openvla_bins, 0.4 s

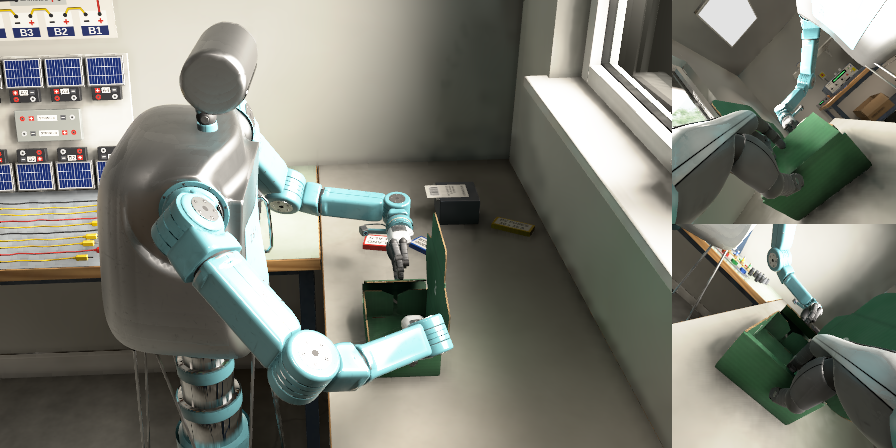R 154 270 1675, 2 72 69, -3 -69 72, 1, tips 15 34 123, 16 54 125, 7 46 63. L 144 123 1866, 4 96 -28, -1 28 96, 28, tips 15 -20 124, 15 -81 123, 7 -43 74. Base. Camera 1898, -2 -88 -48

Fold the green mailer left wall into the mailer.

128 128 128 128 128 128 0 128 128 128 128 128 128 128 128 128 129 137 113 137 128 130 63 128 129 128 129 132 129 128 128 128 128 128 128
